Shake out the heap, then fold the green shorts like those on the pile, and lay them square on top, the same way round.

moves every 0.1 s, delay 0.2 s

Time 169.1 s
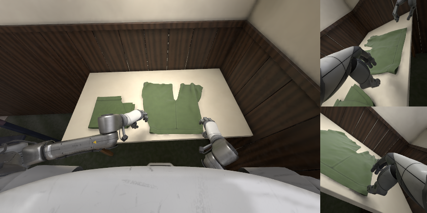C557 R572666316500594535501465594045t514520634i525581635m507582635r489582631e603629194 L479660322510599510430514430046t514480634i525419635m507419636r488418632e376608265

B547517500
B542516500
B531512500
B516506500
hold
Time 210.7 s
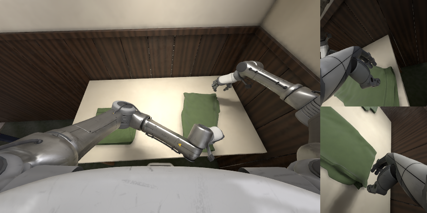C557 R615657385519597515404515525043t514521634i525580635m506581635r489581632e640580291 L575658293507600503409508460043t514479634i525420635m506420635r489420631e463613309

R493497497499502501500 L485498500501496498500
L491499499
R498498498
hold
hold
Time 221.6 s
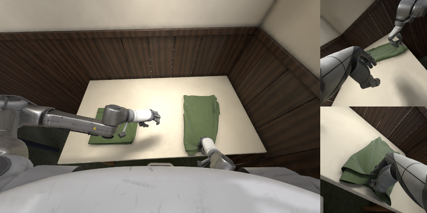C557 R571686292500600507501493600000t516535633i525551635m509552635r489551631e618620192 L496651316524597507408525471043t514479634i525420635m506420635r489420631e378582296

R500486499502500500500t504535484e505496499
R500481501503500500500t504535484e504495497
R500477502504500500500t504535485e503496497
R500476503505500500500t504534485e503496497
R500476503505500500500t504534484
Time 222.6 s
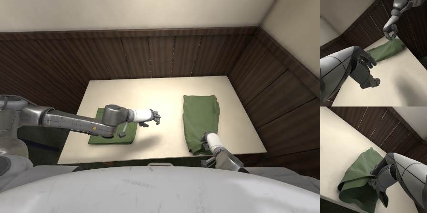C557 R571667296500598520501480598000t516537633i525552635m509553636r489551631e620616189 L496650316524597507408525471043t514479634i525420635m506420635r489420631e378582296

R500489503502500500500t504534484
R500493501t504534484
Rt504534484
R500499499t504534484
Rt504534484
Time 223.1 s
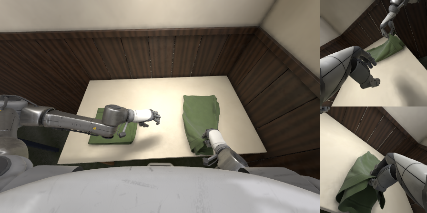C557 R571661298500597524501476597000t516537633i525552635m509553636r489551631e621616190 L496650316524597507408525471043t514479634i525420635m506420635r489420631e378582296

Rt504534484
Rt504534484
R500501498t504534484
R500505496499500500500t504534484
R500510494498500500500t504534484e502499500
R500514493497500500500t504534484
R500517492497500500500t504534484
R499520491496500500500t504534484
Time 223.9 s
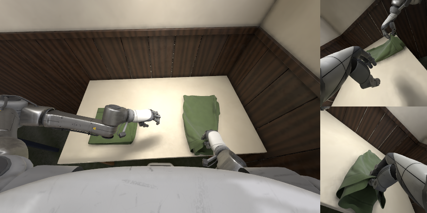C557 R571664297500598522501478598000t516537633i525552635m509553636r489551631e621616189 L496650316524597507408525471043t514479634i525420635m506420635r489420631e378582296

R499521492495500500500t504534484
R500522494495500500500t504534484
R500522495496500500500t504534484
R500522496496500500500t504534484e500504506
R500521497496500500500t504534484
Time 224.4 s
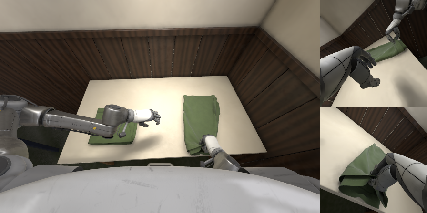C557 R571674293500599515501485599000t516537633i525552635m509553636r489551631e619617189 L496650316524597507408525471043t514479634i525420635m506420635r489420631e378582296

R500519498496500500500t504534484
R500515498497500500500t504534484
R500510498498500500500t504534484
R500505498t504534484
R501504498t504534484
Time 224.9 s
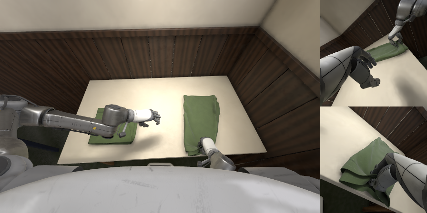C557 R571685292500600508501492600000t516537633i525552635m509553636r489551631e618619191 L496650316524597507408525471043t514479634i525420635m506420635r489420631e378582296

Rt504534484
Rt504534484
Rt504534484
R501503498501500500500t504534484
R501504497503500500500t504534484
R500504495505500500500t504534484
R500504494504500500500t504534484
R501504493503500500500t504534484
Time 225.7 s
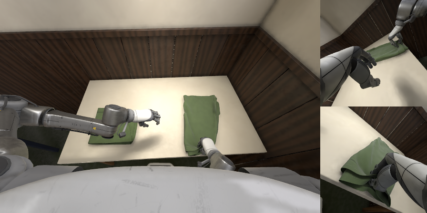C557 R571686292500600510501490600000t516537633i525552635m509552636r489551631e617619190 L496650316524597507408525471043t514479634i525420635m506420635r489420631e378582296

R501504492t504534484
R501504490t504534484i493479489
R501504489t504534484
R501504489500500501500t504534484
R500504489t504534484
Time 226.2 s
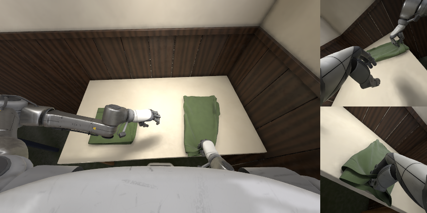C557 R571686290501599515501485599000t516537633i525552635m509553636r489551631e614618185 L496650316524597507408525471043t514479634i525420635m506420635r489420631e378582296

R500504488500500500500t504534484
R501504488t504534484e497495491
R501504490t504534484e498496493
R501504492t504534484e498497495
Rt504534484e498499497
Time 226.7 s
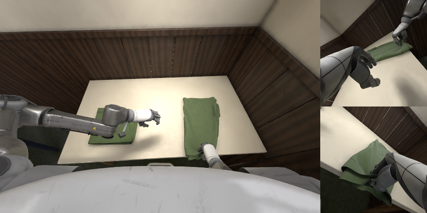C557 R571686285500599516500484599000t517538633i526552635m509553636r489551631e613615180 L496650316524597507408525471043t514479634i525420635m506420635r489420631e378582296

Rt504534484
Rt504534484
Rt504534484
Rt504534484
R501504497t504534484
R501504496t504534484
R501504495499501500500t504534484
R500504494498501500500t504534484
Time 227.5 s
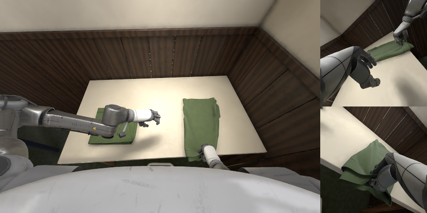C557 R571686284500599516500484599000t517538633i526552635m509553636r489551631e612615179 L496650316524597507408525471043t514479634i525420635m506420635r489420631e378582296

R500503494497500501500t504534484
R501503493496500501500t504534484
R501503493496500500500t504534484
R501503494t504534484
R500503495498500500500t504534484
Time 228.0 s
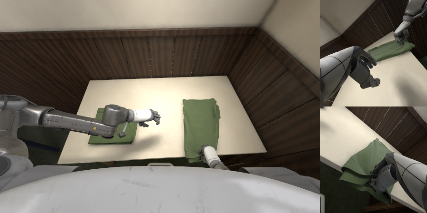C557 R571686282500599512501488599000t517538633i526552635m509553636r489551631e613614179 L496650316524597507408525471043t514479634i525420635m506420635r489420631e378582296

Rt504534484
R501503497t504534484
Rt504534484
Rt504534484
Rt504534484
Rt504534484
Rt504534484
R500501498t504534484e503499502
